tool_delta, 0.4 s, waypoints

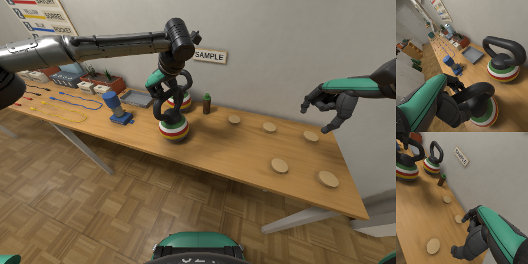R 310 245 266, 0 100 -1, -17 1 98, 41, tips 15 8 124, 15 85 125, 6 44 74, -10 40 66, -21 40 60. L -107 287 415, 9 99 5, 88 -6 -47, 43, tips 14 -17 124, 25 -75 125, 4 -75 125, -10 -40 61, -22 -40 55. Base. Head 0 41. Camera 495, 0 75 66, 100 0 0

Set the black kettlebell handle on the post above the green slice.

R500500500500500500499t500500500i500500500r500500499l500500500 L499500503500500500549t502524501i499473501m502472501r499500509l501501504
